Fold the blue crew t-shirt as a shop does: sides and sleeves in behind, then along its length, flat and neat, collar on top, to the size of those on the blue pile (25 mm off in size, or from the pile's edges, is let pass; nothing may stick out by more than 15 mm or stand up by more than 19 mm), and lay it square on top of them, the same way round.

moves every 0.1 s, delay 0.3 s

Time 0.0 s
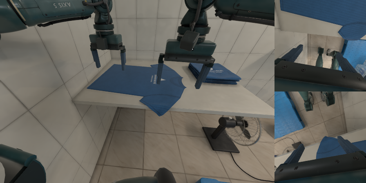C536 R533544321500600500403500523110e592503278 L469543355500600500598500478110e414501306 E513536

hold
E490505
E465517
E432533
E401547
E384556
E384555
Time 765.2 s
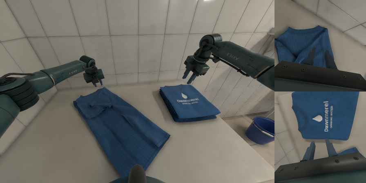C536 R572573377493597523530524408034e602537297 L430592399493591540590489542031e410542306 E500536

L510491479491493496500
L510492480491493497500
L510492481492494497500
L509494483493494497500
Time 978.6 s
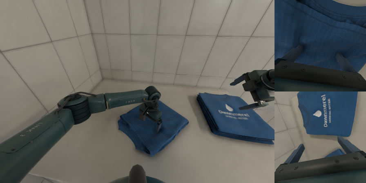C536 R616573341508587549495550413110e633541244 L516622340500600500428500569110e447561310 E500536

L508503495499490500500
L508503495499490499500
L508503495499490499500
L508503495499491500500
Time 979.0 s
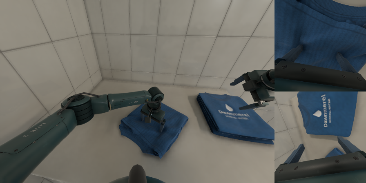C536 R616573341508587549495550413110e633541244 L519623338499600500419500558110e450561309 E500536

L509502495500491500500
L509502495500490500500
L509503496499490499500
L509503496499491499500
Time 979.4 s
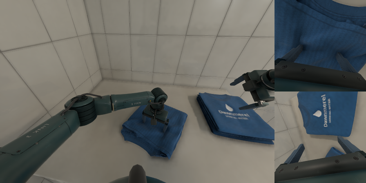C536 R616573341508587549495550413110e633541244 L522622336499600500412499547110e453562309 E500536

L509502495499491500500
L510502495499491500500
L510502496499491499500
L509503496500491499500
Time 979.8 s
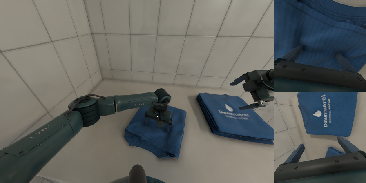C536 R616573341508587549495550413110e633541244 L526623334499600500406499534110e456562308 E500536

L509503496500491500500
L509502496499491500500
L509502497499492499500
L509503497500492499500
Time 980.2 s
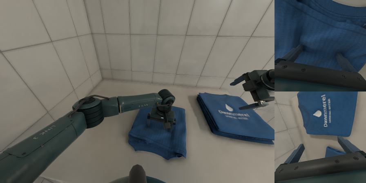C536 R616573341508587549495550413110e633541244 L530623333499600500402499522110e460562307 E500536

L509503497500492500500
L509502497500493500500
L509502497500493499500
L508503498499493499500
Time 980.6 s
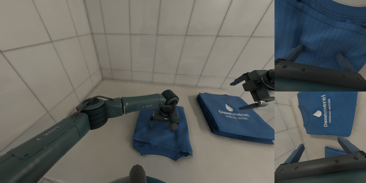C536 R616573341508587549495550413110e633541244 L533623332499600500401499510110e464563306 E500536

L507503498499494500500
L507503498500494500500
L507502498500495500500
L506502498500495499500
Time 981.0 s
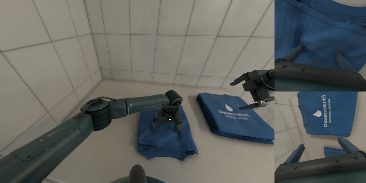C536 R616573341508587549495550413110e633541244 L537623331499600499400499501110e467563305 E500536

L505503498500496499500
L503503499
L502503499499499500500
hold
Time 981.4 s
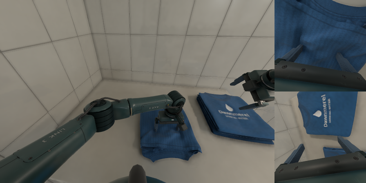C536 R616573341508587549495550413110e633541244 L539623331500600500400500494110e469563305 E500536

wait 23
B499500500
B497500499
B495500498
R500500500 B493500497
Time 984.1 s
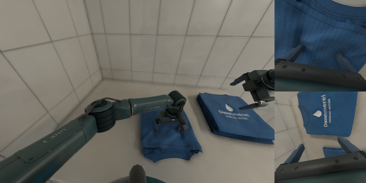C536 R616573341508587549495550413110e633541244 L539623331499600499400499494110e470563304 E500536

B491501496
B490501496
B491501496
B492500497
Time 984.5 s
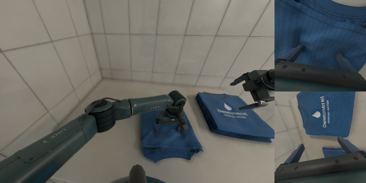C536 R616573341508587549495550413110e633541244 L539623331500600500400500493110e470562304 E500536

B494500497
B496500498
hold
hold
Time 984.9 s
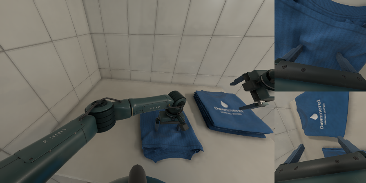C536 R616573341508587549495550413110e633541244 L539623331500600500400500493110e470562304 E500536

hold
B499500500
hold
B498500499
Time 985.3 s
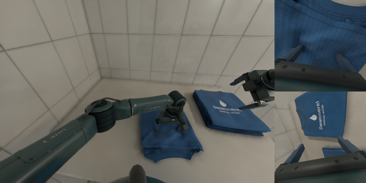C536 R616573341508587549495550413110e633541244 L539623331500600500400500493110e470562304 E500536

B498500499
B498500499
B497501499
B497501498
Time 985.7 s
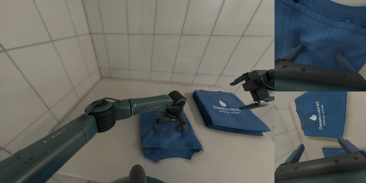C536 R616573341508587549495550413110e633541244 L539623331500600500400500493110e470562304 E500536

B497500498
B496500498
B496500499
B496500499
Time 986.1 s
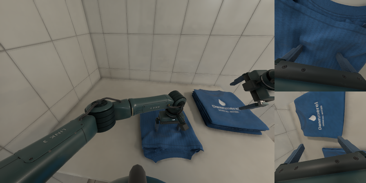C536 R616573341508587549495550413110e634541244 L539623331500600500400500493110e470562304 E500536

L500503499 B496500498
B495500498
B495500498
B495501498
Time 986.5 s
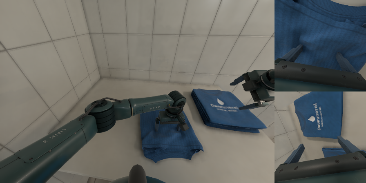C536 R616573341508587549495550413110e633541244 L539623331500600500400500493110e470562304 E500536

B495501498
B495500498
B495500497
B495500497
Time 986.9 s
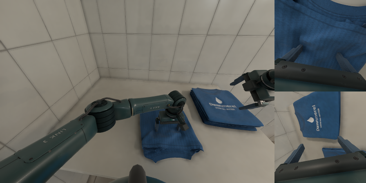C536 R616573341508587549495550413110e633541244 L539623331500600500400500493110e470562304 E500536

B495500498
B495500498
B495501498
B494501498
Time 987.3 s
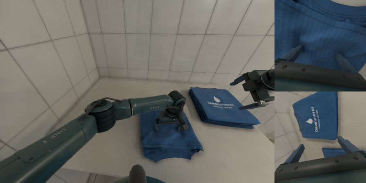C536 R616573341508587549495550413110e633541244 L539623331500600500400500493110e470562304 E500536

B494500498
B495500497
B495500497
B495500498
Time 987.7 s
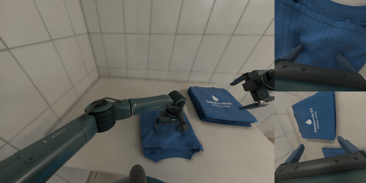C536 R616573341508587549495550413110e634541244 L539623331500600500400500493110e470562304 E500536

B495500498
B495501498
B496501498
B496500498
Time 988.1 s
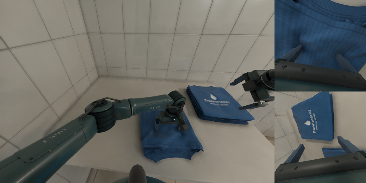C536 R616573341508587549495550413110e633541244 L539623331500600500400500493110e470562304 E500536

B496500498
B496500499
B496500499
B497500499
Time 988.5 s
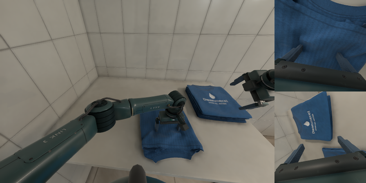C536 R616573341508587549495550413110e633541244 L539623331500600500400500493110e470562304 E500536

B497500498
B497500498
hold
B498501500
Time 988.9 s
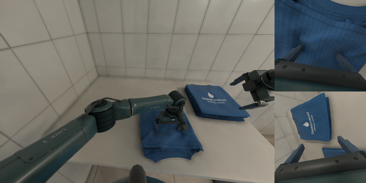C536 R616573341508587549495550413110e633541244 L539623331500600500400500493110e470562304 E500536

hold
B498500499
hold
hold
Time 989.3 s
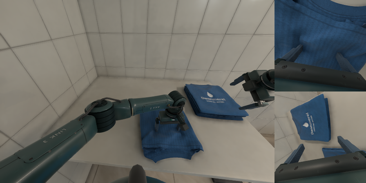C536 R616573341508587549495550413110e633541244 L539623331500600500400500493110e470562304 E500536

hold
B499500499
B496500498
B494501498
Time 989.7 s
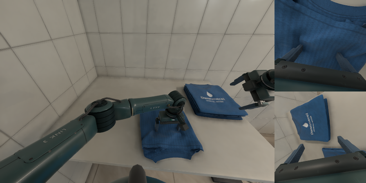C536 R616573341508587549495550413110e633541244 L539623331500600500400500493110e470562304 E500536

B492501497
B491500496
B491500496
B492501497
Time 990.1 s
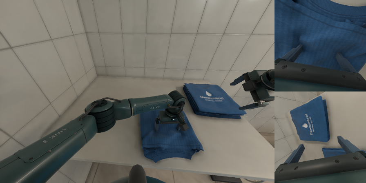C536 R616573341508587549495550413110e633541244 L539623331500600500400500493110e470562304 E500536

B493501497
B495500498
hold
hold
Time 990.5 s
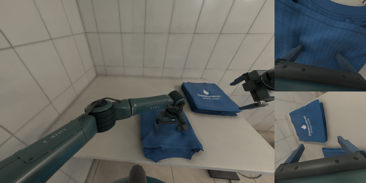C536 R616573341508587549495550413110e634541244 L539623331500600500400500493110e470562304 E500536

hold
B499500499
hold
B498500499
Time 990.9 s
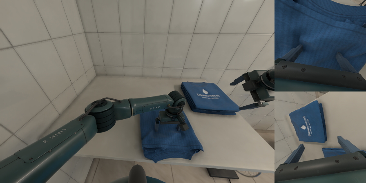C536 R616573341508587549495550413110e633541244 L539623331500600499400500493110e470562304 E500536

hold
B498500499
B497501499
B497501499
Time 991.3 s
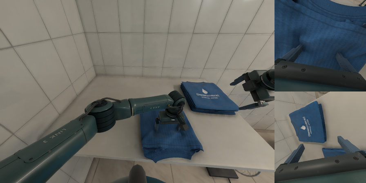C536 R616573341508587549495550413110e633541244 L539623331500600500400499493110e470562304 E500536

B497500499
B496500498
B496500498
B496500498
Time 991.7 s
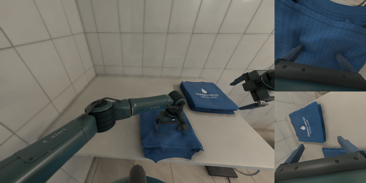C536 R616573341508587549495550413110e634541244 L539623331500600500400500493110e470562304 E500536

B496500498
B496500498
B495500498
B495501498
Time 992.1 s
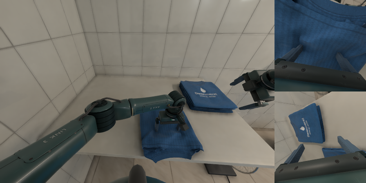C536 R616573341508587549495550413110e633541244 L539623331500600500400499493110e470562304 E500536

B495501498
B495500498
B495500498
B495500498
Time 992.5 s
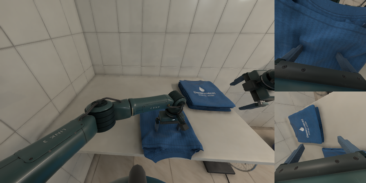C536 R616573341508587549495550413110e633541244 L539623331500600500400500493110e470562304 E500536

B495500498
B494500498
B494501497
B495501497
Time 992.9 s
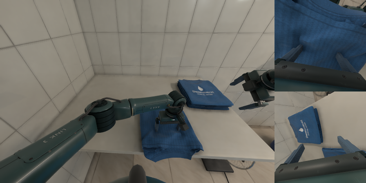C536 R616573341508587549495550413110e633541244 L539623331500600500400500493110e470562304 E500536

B495500498
B495500498
B495500498
B495500498
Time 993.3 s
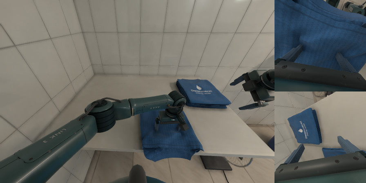C536 R616573341508587549495550413110e633541244 L539623331500600500400500493110e470562304 E500536

B495500498
B495501498
B495501498
B496500498
